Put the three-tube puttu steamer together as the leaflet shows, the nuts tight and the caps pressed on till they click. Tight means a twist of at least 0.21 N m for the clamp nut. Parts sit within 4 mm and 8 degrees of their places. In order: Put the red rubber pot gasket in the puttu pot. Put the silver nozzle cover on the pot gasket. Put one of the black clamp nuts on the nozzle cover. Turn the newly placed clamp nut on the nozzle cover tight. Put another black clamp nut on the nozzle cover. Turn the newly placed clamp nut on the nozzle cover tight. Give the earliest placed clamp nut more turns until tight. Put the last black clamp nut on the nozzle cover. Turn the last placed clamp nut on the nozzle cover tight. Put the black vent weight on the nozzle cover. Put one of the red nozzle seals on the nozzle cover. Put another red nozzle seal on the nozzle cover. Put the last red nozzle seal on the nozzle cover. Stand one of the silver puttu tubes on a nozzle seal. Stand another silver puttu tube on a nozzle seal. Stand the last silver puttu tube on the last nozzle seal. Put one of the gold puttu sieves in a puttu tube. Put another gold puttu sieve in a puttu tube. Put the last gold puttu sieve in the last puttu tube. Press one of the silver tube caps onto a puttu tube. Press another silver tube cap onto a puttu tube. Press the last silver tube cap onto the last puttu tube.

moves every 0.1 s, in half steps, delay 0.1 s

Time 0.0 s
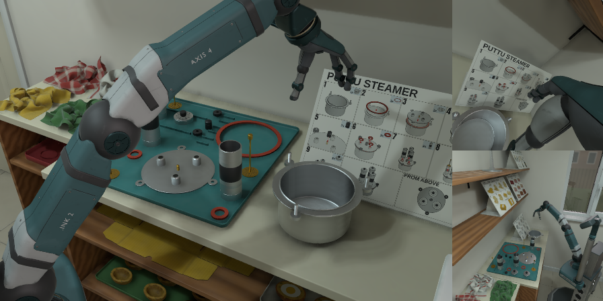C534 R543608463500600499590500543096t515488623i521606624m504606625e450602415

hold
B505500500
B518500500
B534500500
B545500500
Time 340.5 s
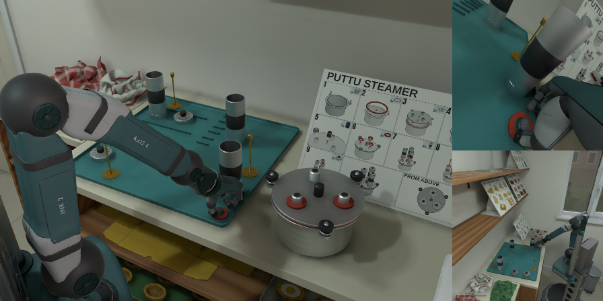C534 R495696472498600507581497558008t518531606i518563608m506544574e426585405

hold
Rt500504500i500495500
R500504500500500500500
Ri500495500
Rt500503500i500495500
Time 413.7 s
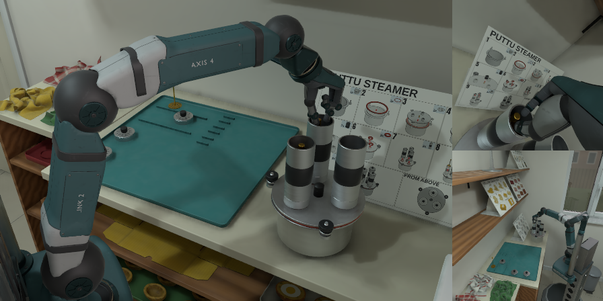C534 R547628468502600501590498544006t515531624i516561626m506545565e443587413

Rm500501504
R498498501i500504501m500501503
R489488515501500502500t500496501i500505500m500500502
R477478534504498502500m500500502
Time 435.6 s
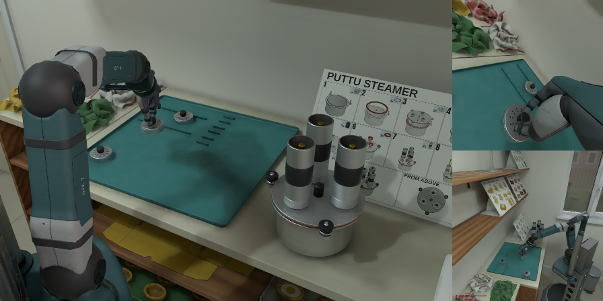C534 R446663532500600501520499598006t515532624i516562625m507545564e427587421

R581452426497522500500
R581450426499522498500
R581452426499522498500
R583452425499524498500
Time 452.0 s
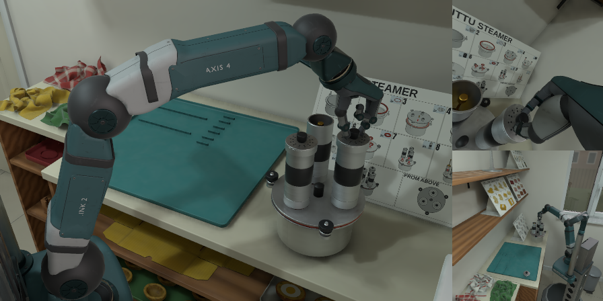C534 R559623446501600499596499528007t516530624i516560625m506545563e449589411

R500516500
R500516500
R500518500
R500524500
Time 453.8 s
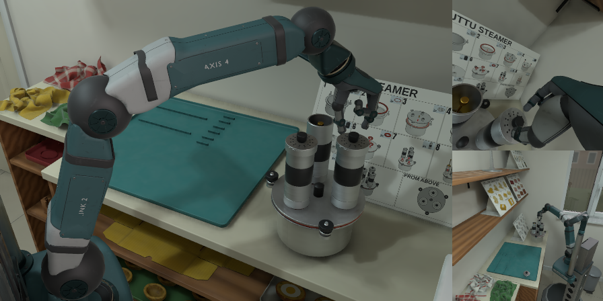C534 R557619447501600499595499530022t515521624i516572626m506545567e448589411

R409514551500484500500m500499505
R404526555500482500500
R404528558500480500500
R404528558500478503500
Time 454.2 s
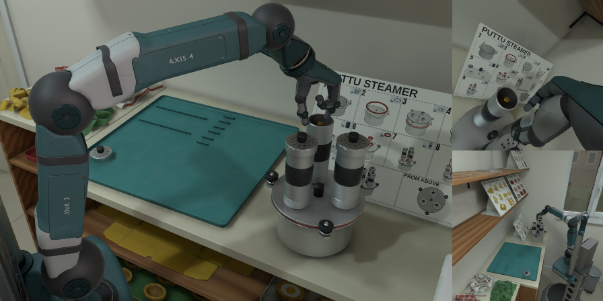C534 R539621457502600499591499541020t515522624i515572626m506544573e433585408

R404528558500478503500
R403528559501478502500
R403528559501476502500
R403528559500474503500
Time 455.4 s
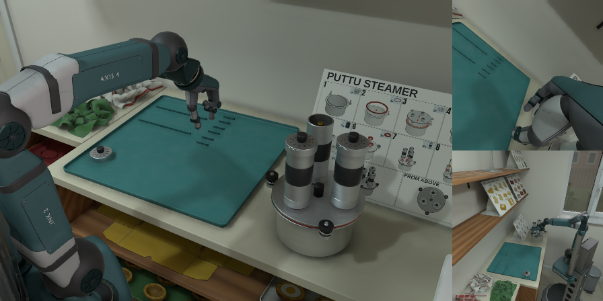C534 R481640490501600500557499582020t515522624i515572626m506543574e415586392

R401542557501472502500
R403544556501472502500
R403548556501472502500
R403550556501472502500
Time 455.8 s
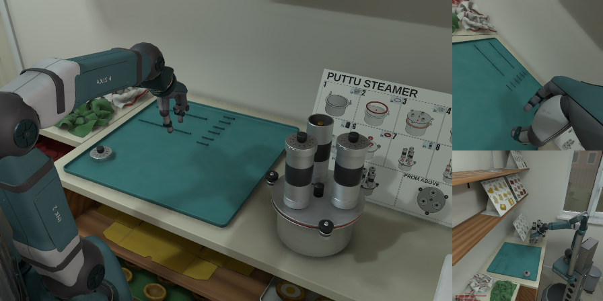C534 R463649501501600500539500592020t515522624i515572626m506543574e419586392

R403548553501474502500
R403548553500474503500
R403548553500476503500
R404550555501476502500
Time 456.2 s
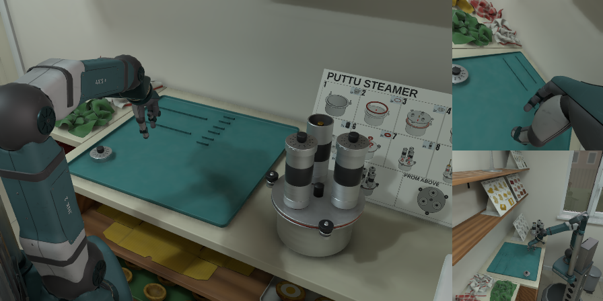C534 R446658510501600500523500597020t515522624i515572626m506543574e423585399

R404550555501476502500
R403548553501478502500
R403548553501478502500
R406548551501480502500
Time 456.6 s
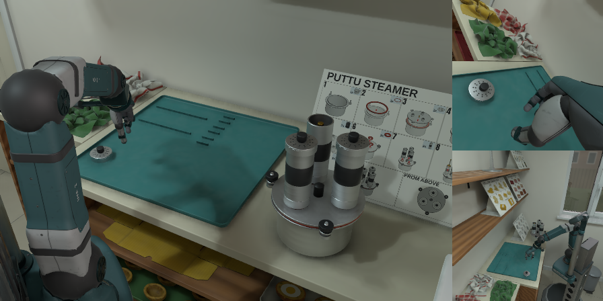C534 R428668521501600499506501600020t515522624i515572626m506543574e424585411

R410546549501482502500
R425538539501486502500
R444528528501490502500
R468514515
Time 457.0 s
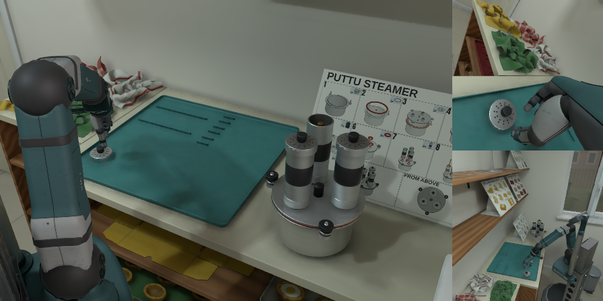C534 R411678531501600499492501600020t515522624i515572626m506543574e422587424

hold
R496500501
hold
hold
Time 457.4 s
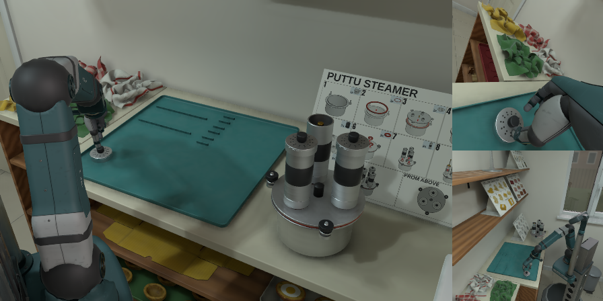C534 R405680534500600500489500599020t515522624i515572626m506543574e421588427

hold
R498516501
R495530504500498500500
R497534503
R498528501
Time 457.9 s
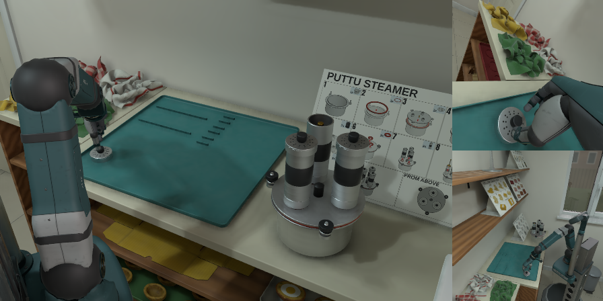C534 R405683534500600500489500599020t515522624i515572626m506543574e421589429

R502518499
hold
R500500500
hold
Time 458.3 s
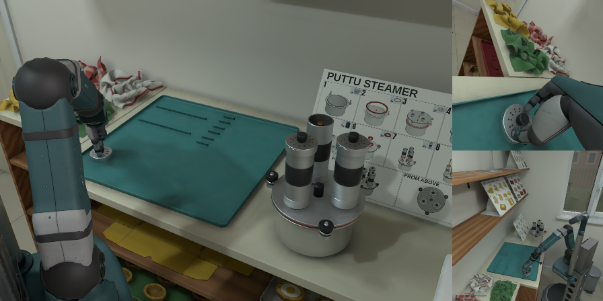C534 R404688534500600500488500599020t515522624i515572626m506543574e421589431

Rt500505500i500494500
hold
Ri500494500
Rt499504500i500494500
Rt499504500i500494500
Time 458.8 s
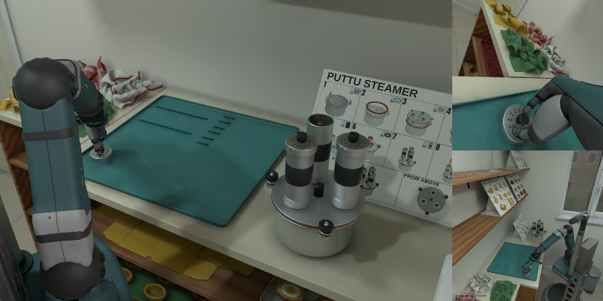C534 R404688534500600500488500599013t516527624i515566626m506543574e421589431

Rt500504500i501493500
Rt501500500i500497500
Rt501505499i501494498
Rt501510497i502489496m500500497
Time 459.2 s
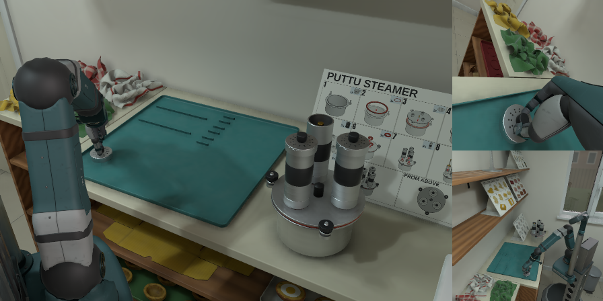C534 R404687534500600500488500599009t515529625i515562626m506544574e421589431

Rt501514496i502487495
R502496499m500500497
R507480496500502500500t501514496i502487496m500500497
R517460493500504500500m500500497
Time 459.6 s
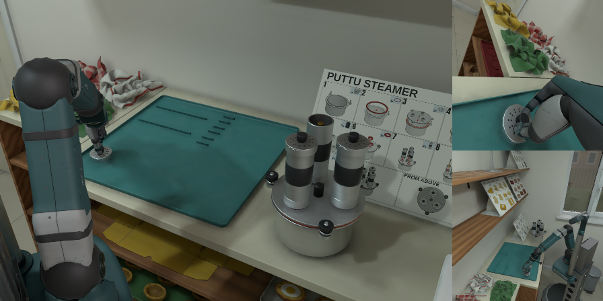C534 R404687534500600500488500599007t515530624i516560625m506544571e421589431

R544450480500510500500m500500497
R567450467500514500500
R585450460500518500500m500500497
R591452458500520500500
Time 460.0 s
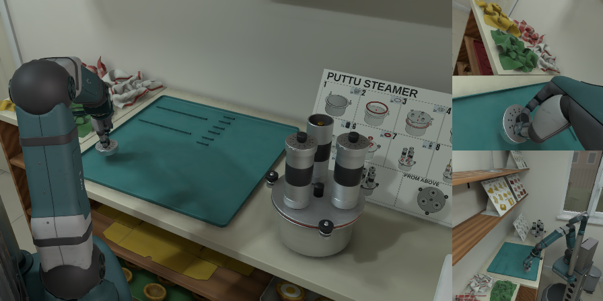C534 R412678530500600500494500600007t515530624i516560626m506544568e423587422

R593452458499522498500
R596452458499522498500m500500497
R599452458499524498500
R599452458499524498500
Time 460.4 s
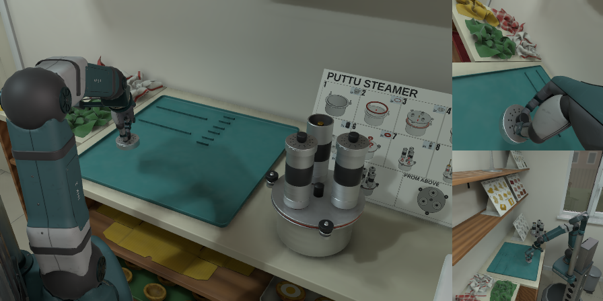C534 R430668522500600500509500600007t515530624i516560626m506544565e424585410

R598452457499524498500
R599454455499524498500
R599454455499526498500
R601452457499526498500
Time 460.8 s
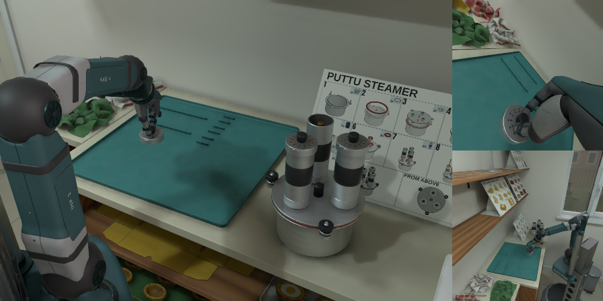C534 R449658513500600500527500596007t515530624i516560626m507544563e423585401

R599452455499526498500
R601452454499526498500
R601452454499526498500
R601452454499526498500
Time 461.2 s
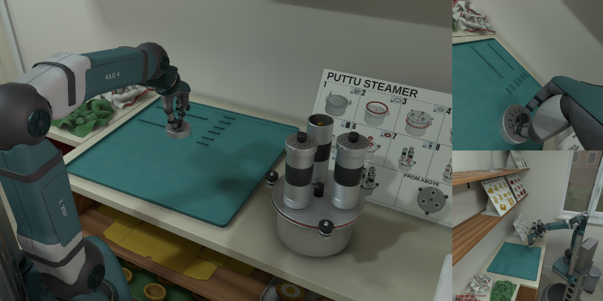C534 R468649504500600500544500590007t515530624i516560626m507544563e421585398

R601452454499526498500
R599452455500526500500
R599452453500526500500
R599454453499524498500
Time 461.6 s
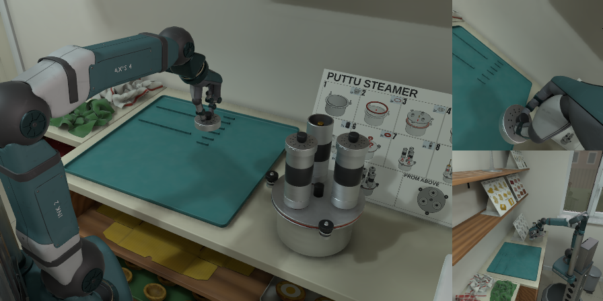C534 R487638496499600500560500580007t515530624i516560626m507544563e420585399

R599452453499524498500
R599452453499524498500
R599454453499522498500
R599454453499522498500
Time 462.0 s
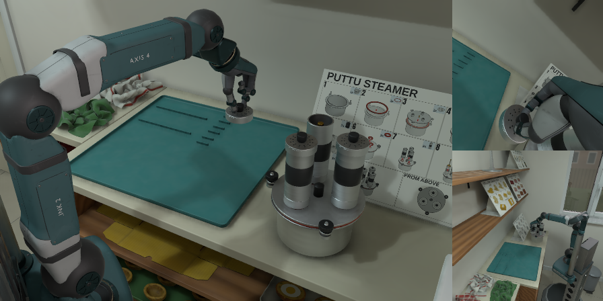C534 R506628487499600500573501568007t515530624i516560626m507544563e424585404

R599452453499522498500
R598452451499520498500
R598456451499520498500
R597462452502520499500
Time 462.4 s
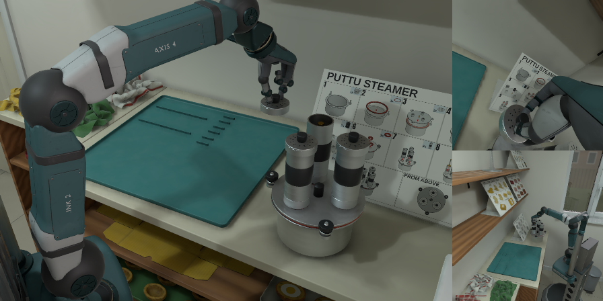C534 R526619478499600500583501556007t515530624i516560626m507544563e433586410

R594478455502518499500
R583498459499514498500
R553524472499508498500
R521540487
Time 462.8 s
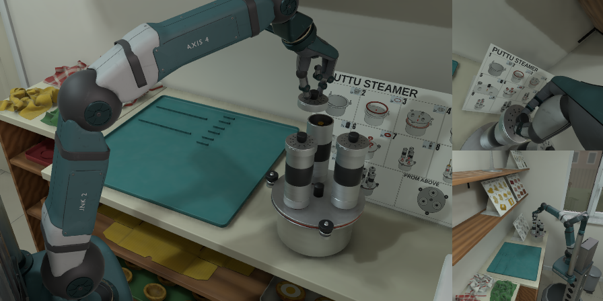C534 R544614470499600500589501545007t515530624i516560626m507544563e445588415

R500530494
hold
R502502499
hold
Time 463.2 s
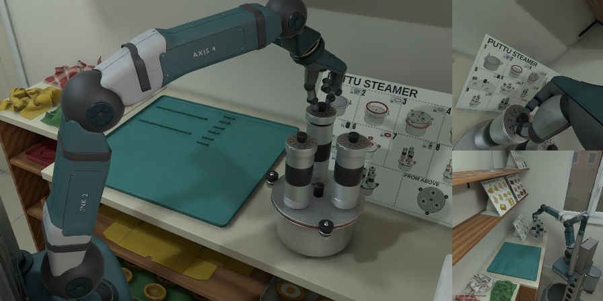C534 R547619468500600500590500544007t515530624i516560626m507544563e445588414

hold
R501502502
R503504503
R500508503
R498510501
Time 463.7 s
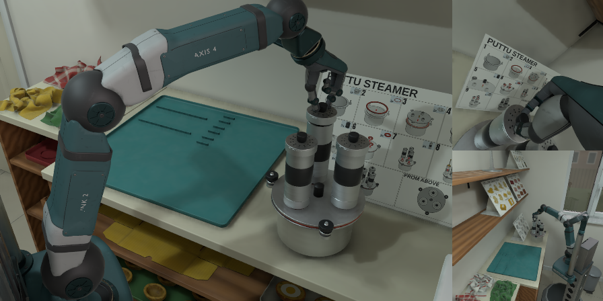C534 R547620468500600500590500544007t515530624i516560626m507544563e445588414

R500510500
R500512500
hold
hold
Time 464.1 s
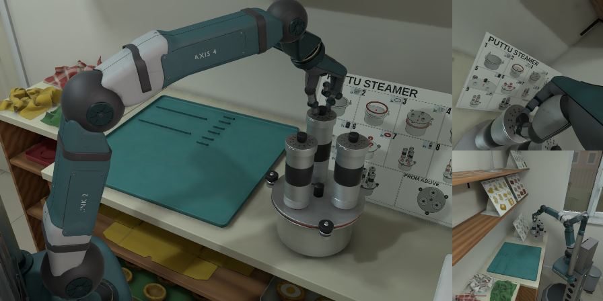C534 R547622468500600500590500544007t515530624i516560626m507544563e445588414

hold
hold
R500506500
R500512500
R500516500
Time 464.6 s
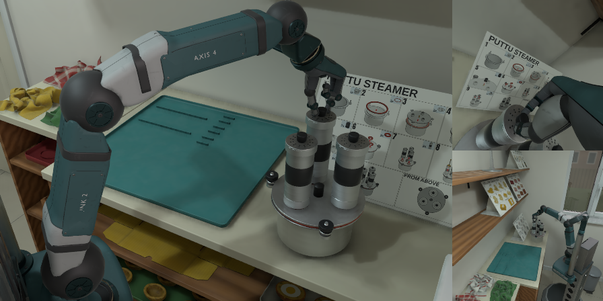C534 R547623468500600500590500544007t515530624i516560626m507544563e445588414

R500516500
R500516500
R502524499
R502530499
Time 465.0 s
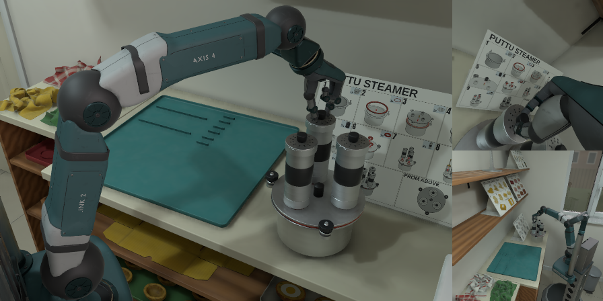C534 R547625468501600500590499544007t515530624i516560626m507544563e444588414

R502534499
R503534500
hold
R503534500
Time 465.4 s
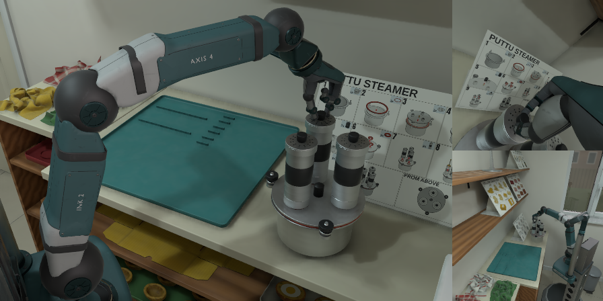C534 R547625468502600501590498544007t515530624i516560626m507544563e444588413

hold
R503532500t501510498i502490497m500501500
R503526500t500503499i500496499m500501500
R503518500t500499500i500501500m500499500
R503514500t500497500i500503500m500499500
R502506499t500495500i499506500
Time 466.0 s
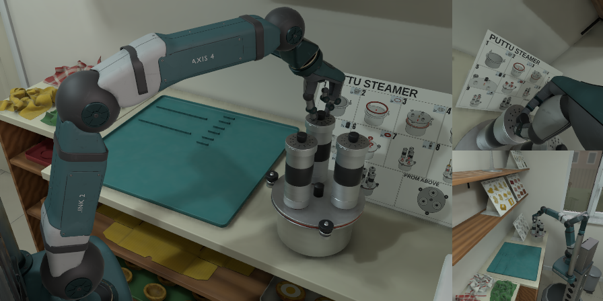C534 R547625468501600501590499544008t515529624i516560625m507544563e444588414

R497488497t500488500i499515500m500501504
R492468494t500487500i499516500m500500504
R470452484t500495500i500510500m500499508
R448452471t500501500i500501500m500499507
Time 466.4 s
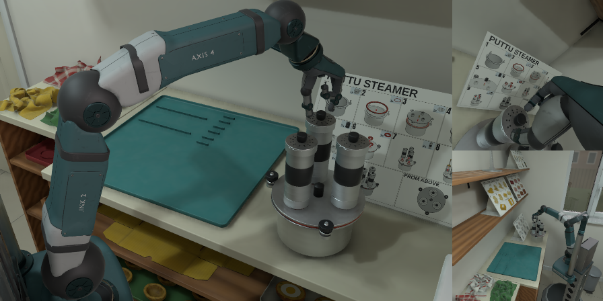C534 R546622468500600500590500544024t515519624i515573625m507544566e444588414

R431456464t500504500i500497500
R426460461m500500503
R426464461
R430468463
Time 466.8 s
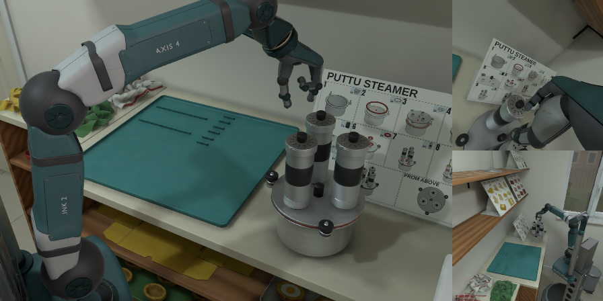C534 R531612460501600500590500544022t515521624i515573625m507543574e432585408

R445474471
R462482478
R479490489
hold
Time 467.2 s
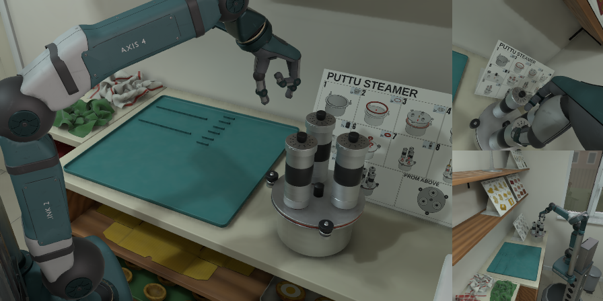C534 R521607455501600500590500544022t515521624i515573625m507543574e422585403

hold
hold
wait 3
R502500499500502500500
hold
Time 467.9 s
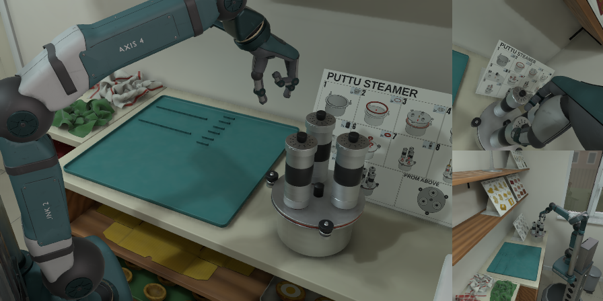C534 R520607454500600499590500544022t515521624i515573625m507543574e421585402

R500500500
R500500500500500500500
hold
R500500500
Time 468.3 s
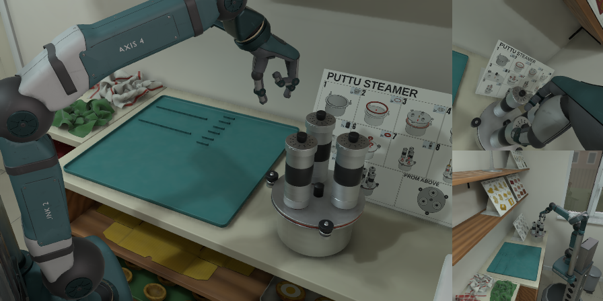C534 R520607454500600500590500543022t515521624i515573625m507543574e421585402

hold
hold
hold
hold
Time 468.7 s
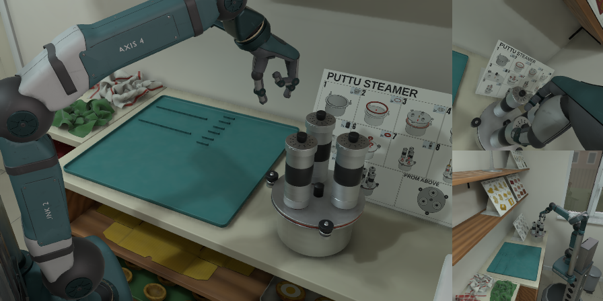C534 R520607454500600500590500543022t515521624i515573625m507543574e421585402

done
